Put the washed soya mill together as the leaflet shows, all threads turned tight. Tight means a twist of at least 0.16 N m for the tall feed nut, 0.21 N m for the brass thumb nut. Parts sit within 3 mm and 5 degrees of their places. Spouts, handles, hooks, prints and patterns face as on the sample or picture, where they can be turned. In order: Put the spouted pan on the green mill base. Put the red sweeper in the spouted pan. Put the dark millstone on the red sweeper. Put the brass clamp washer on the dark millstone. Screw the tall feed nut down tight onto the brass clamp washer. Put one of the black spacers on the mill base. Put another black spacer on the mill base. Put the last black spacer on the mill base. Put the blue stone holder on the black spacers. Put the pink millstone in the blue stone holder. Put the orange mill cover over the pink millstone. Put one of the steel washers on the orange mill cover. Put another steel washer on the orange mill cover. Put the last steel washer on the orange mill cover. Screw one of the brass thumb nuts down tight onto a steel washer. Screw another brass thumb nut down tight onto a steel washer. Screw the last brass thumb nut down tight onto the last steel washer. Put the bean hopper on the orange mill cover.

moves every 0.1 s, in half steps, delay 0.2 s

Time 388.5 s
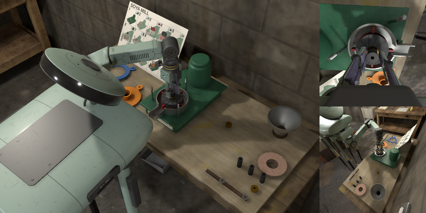C546 R498779545500600500433500425032e410729530

R500500500500620500500e503534515
R498500499500620500500e502516507
R498500499500618500500e498498499
R498500499500618500500e502504501
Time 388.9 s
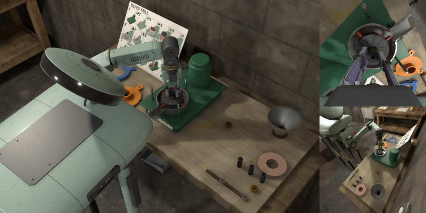C546 R498779545500600500400500497027e410737533

R498500499500620500500e498500499
R498500499499618502500e502502501
R498500499499616502500e498496499
R498500499500620500500e497504500
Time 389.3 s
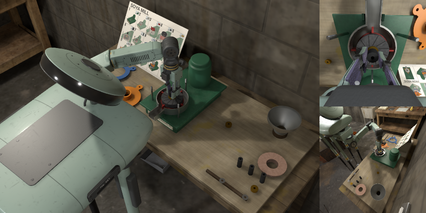C546 R498779545500600501435500576027e410737533

R498500499500618500500e498500499
R498500499499620502500e498496499
R497500500499620502500e498498499
R497500500499618502500e502502501
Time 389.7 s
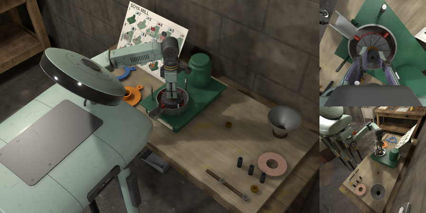C546 R498780545500600500518500598027e410737533

R497500500500618500500e502504501
R497500500500618500500e500494497
R497500500500618500500e500500500
R497500500500618500500e500500500
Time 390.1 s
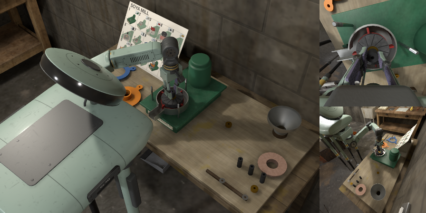C546 R498780545501600500588500547027e410738533

R497500500500618500500e502504501
R499500502500616500500e501494498
R499500502500618500500e502508504
R499500502500620500500
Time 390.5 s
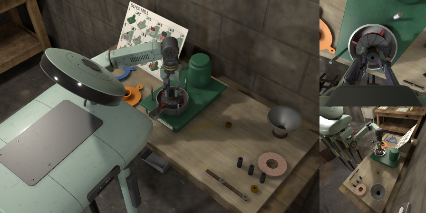C546 R498780545500600499592500461027e410738533

R499500502500610500500
R499500502500568500500
R500500500500524500500
hold
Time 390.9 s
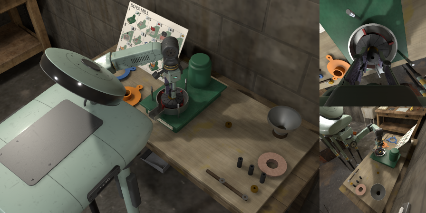C546 R498780545500600499533500406027e412743536

hold
R500500500500450500510e495476491
R500500500500400500508
R499500502500382500500
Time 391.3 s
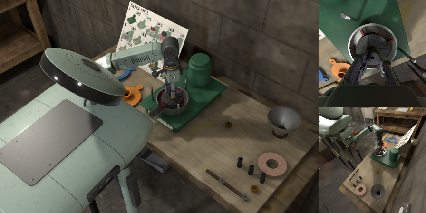C546 R498780545500600499533500406027e412744536

R499500502500384500500
R500500500500384500500e493448477
R501500498500384500500
R500500500500384500500e499478489
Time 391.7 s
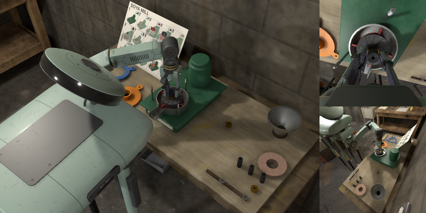C546 R498780545500600499594500466035e410735532

R500500500500382500500e499506502
R500500500500384500500e500500500
R500498500500382500500e499502502
R500498500500382500500e500498500
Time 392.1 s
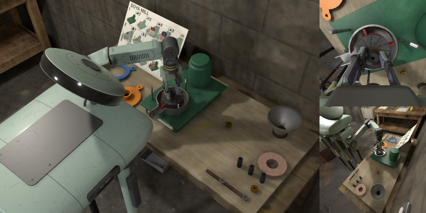C546 R498780545500600500585500552035e410729530

R500500500500384500500e500500500
R500500500500382500500e500502500
R500500500500382500500e501496498
R500500500500382500500e502502501
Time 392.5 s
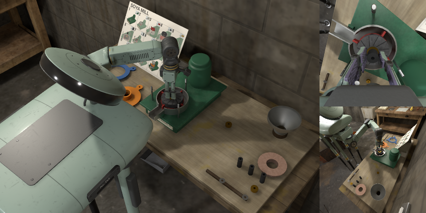C546 R498780545500600500513500599035e409729529

R500500500500382500500e500496497
R500500500500382500500e503498500
R500498500499380502500e502506504
R500500500500380500500e502502501
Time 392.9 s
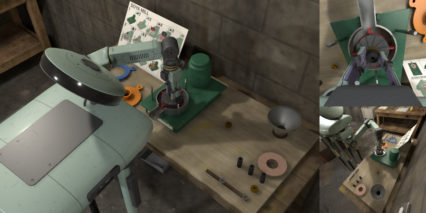C546 R498780545500600500431500572035e409729529

R500500500502380501500e502502501
R498500499500382500500e501496498
R500500500500382500500e500500500
R500500500500382500500e502500501
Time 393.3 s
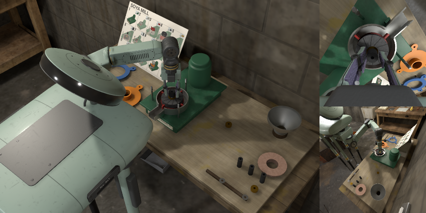C546 R498779545500600500400500491035e410729530

R500500500500400500465e500504503
R500500500500480500500
R500500500500572500500
R500500500500610500500e505550522
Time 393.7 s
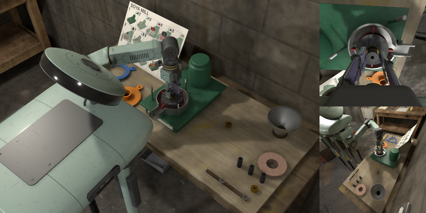C546 R498779545500600500434500425034e410729530

R500502500500618500500e504532514
R500502500500618500500e505514507
R500502500500616500500e498498499
R500502500500620500500e499506502
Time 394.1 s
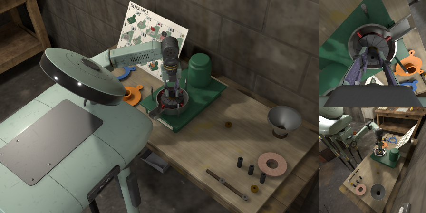C546 R498779545500600500400500496027e410737533

R500502500500620500500e500500500
R498502499499618502500e502502501
R498502499500618500500e497498498
R498502499500620500500e500502500
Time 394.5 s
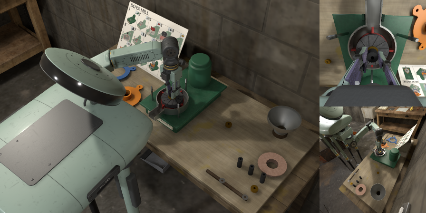C546 R498779545500600500435500576027e410737533

R498502499499618502500e500500500
R498502499499616502500e500498500
R498502499500618500500e500500500
R498502499500618500500e500502500
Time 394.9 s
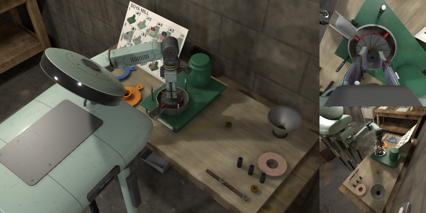C546 R498779545500600500519500598027e410737533

R498502499500620500500e502504501
R498502499500618500500e497496498
R497502500500618500500e500502500
R497502500500620500500e500500500
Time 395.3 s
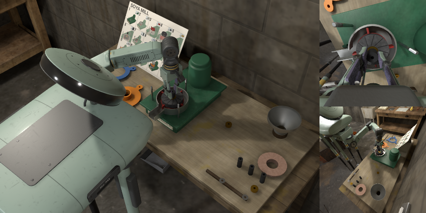C546 R498779545500600500588500547027e410738533

R497502500500616500500e502502501
R497502500500616500500e498498499
R497502500500618500500e500510503
R497502500500618500500
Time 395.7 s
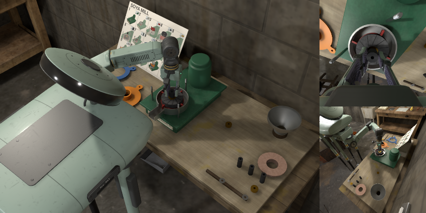C546 R498780545500600500591500459027e411737533

R497502500500610500500
R499502502500568500500
hold
R499502502500504500500
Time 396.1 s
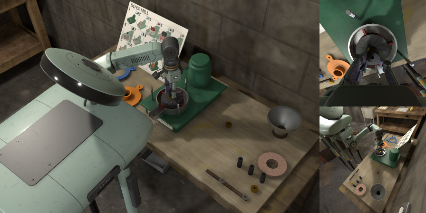C546 R498780545500600500533500406027e412743535

hold
hold
R499502502500450500510
R499502502500400500508e490460484
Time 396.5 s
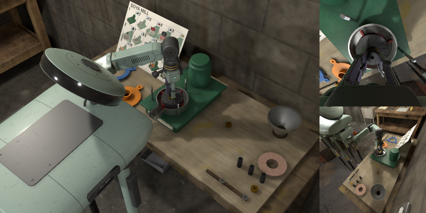C546 R498780545500600500528500404027e412744536

R499502502500384500500
R500500500500384500500
R500498500500384500500
R500498500500384500500
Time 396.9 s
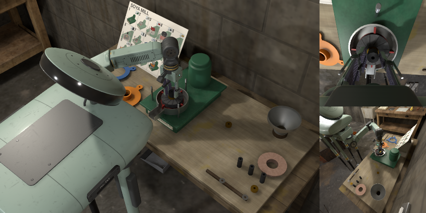C546 R498780545500600500583500445035e410737533

R498500499500386500500e497476488
R500500500500382500500e498488493
R500500500500382500500e500496497
R500500500500384500500e499504502
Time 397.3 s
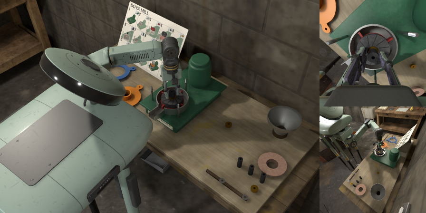C546 R498780545500600500596500529035e410729530

R500500500500384500500e498498499
R500500500500382500500e500502500
R500500500500386500500e501498498
R502500501500384500500e502500501
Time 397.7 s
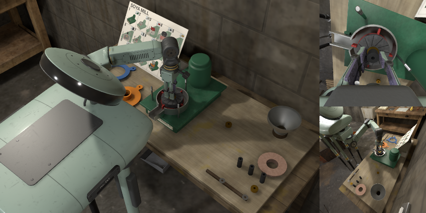C546 R498780545500600500538500593035e409728529

R500500500502382501500e501510506
R500500500500384500500e500502500
R500500500500384500500e500502500
R500498500500386500500e502500501
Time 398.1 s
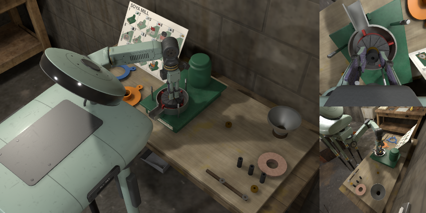C546 R498780545500600500452500588035e410729530

R500500500500384500500e502500501
R500500500500386500500e502502501
R500502500500382500500e501496498
R500500500499384502500e502500501
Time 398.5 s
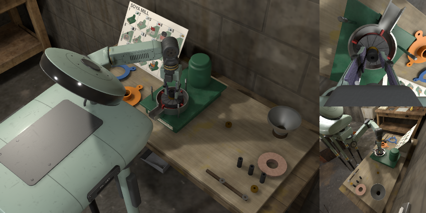C546 R498780545500600500402500519035e410729530

R498500499499382502500e498498499
R500500500500386500500e500502500
R500500500502384501500e501486493
R500500500500400500465
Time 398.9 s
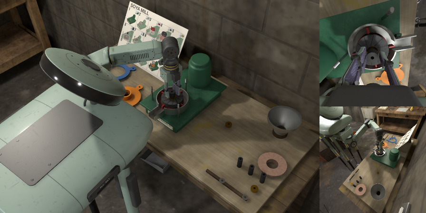C546 R498780545500600499423499436035e410729530

R500500500500482500500
R500500500500570500500
R502500501500610500500
R500500500500618500500e505554527
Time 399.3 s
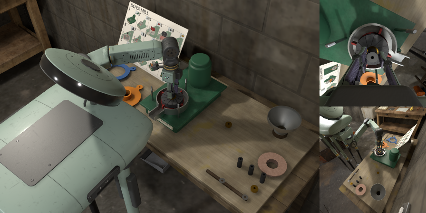C546 R498780545500600500452500412028e410726528

R500500500500616500500
R500500500498618499500e503522510
R501500498498618499500e500508503
R500500497500618500500e498498499
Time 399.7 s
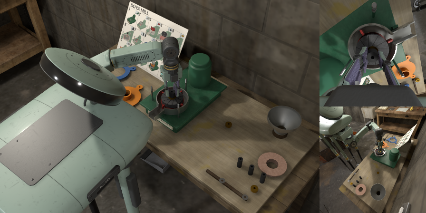C546 R498780545499600500402500481027e411737533

R500500497500618500500e499506502
R498502499500616500500e498500499
R498502499500618500500e500496497
R498502499499618502500e498498499
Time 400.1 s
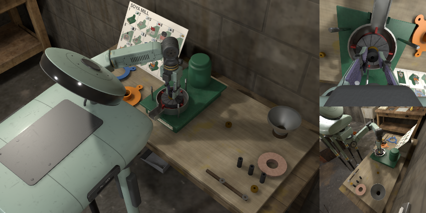C546 R498780545500600501423500564027e411737533

R498502499499616502500e502502501
R498502499500618500500e497504500
R497502498499618502500e499504502
R497502498499618502500e500500500
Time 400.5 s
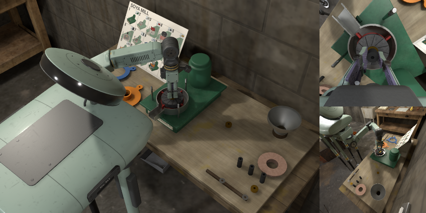C546 R498780545500600501501499600027e410737533

R497502500499614502500e495494496
R497502500499614502500e502502501
R497502500500616500500e500500500
R497502500500610500500e500502500
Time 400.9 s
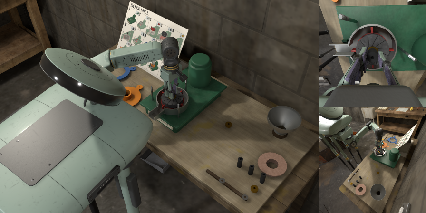C546 R498780545500600500578500562027e410737533

R497502500500568500500
hold
hold
hold
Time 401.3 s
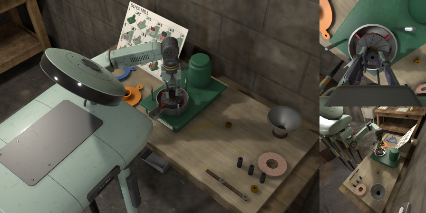C546 R498780545501600500600500504027e410738534

R497500500500518500500
R497500500500532500500e498498499
R497500500500522500500
hold
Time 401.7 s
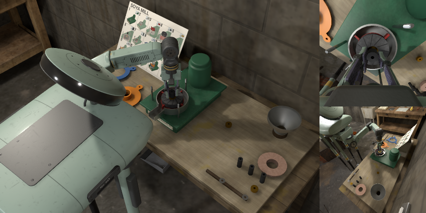C546 R498780545501600500600499495027e411739534

hold
R499500502502502501510
R499500502502502501509
hold
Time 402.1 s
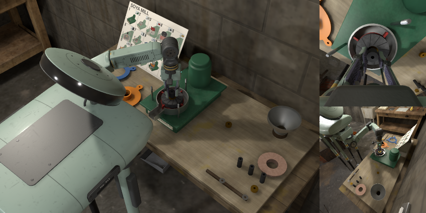C546 R498780545501600500599499489027e410738534

R499502502
hold
R500500500
hold
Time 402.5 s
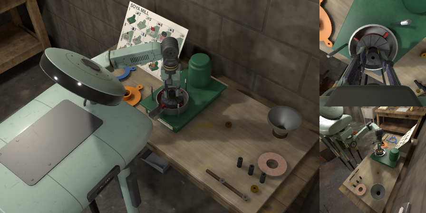C546 R498780545500600500599500488036e410738534

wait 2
R500486500
R500470500
R501448498
R505434494
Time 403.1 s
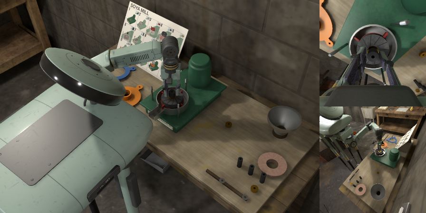C546 R498778545500600500599500488036e410738533

R517444478499504502500
R533466462499510502500e532470502
R551490446500514500500e539478508
R563506430500516500500e552484515
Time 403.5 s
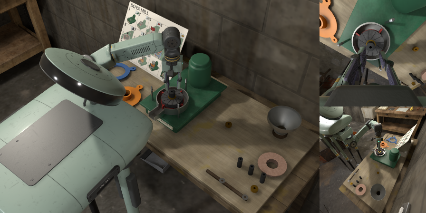C546 R501766542500600500599500486036e414732533

R567516425500518500500e560488517
R566518422498520499500e564490515
R565518424498518499500
R566520422498518499500
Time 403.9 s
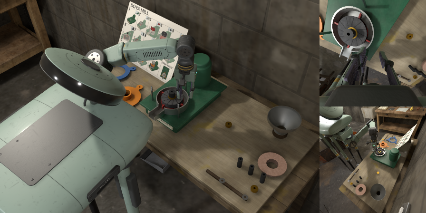C546 R514767527499600500596501473036e425727535

R568522424498518499500
R565524427500518500500
R567524425500518500500e597522513
R568526424498518499500e602530509
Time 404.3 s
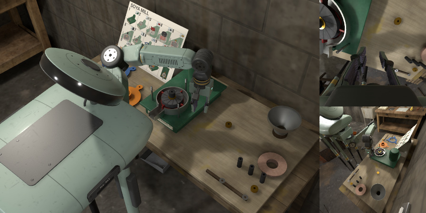C546 R529772510499600500592500460036e442725538

R567526425498518499500
R565526424500518497500
R565526424500518497500
R567526425500518500500
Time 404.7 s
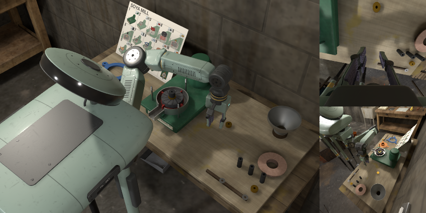C546 R544777493499600500585501447036e464728539

R567524425500518500500
R564526426500518497500
R555528437500516497500
R542528454498512499500
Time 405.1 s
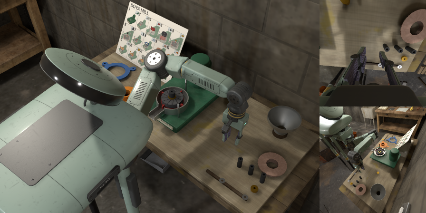C546 R558783476499600500577501436036e485729533

R524530473
R509528492
R501516498
hold
